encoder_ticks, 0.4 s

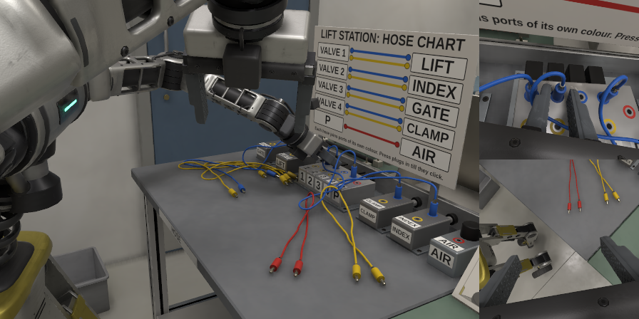R joints 134 69 -100 111 133 -85 -24, 358 -206 318, 10 51 -85, 96 -28 -5, 100. L joints 88 50 -105 89 36 -48 -102, 645 306 70, 78 13 -61, 17 -99 0, 21. Torso joints 389. Base. Camera 287 -673 431, 12 94 -33, 99 -12 0
3575,2828,905,3315,3565,1081,1779,100,3054,2615,848,3058,2454,1505,882,21,389,0,0,2048

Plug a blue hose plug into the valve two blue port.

3575,2828,905,3316,3565,1081,1779,100,3100,2682,860,3194,2469,1425,881,21,389,0,0,2048
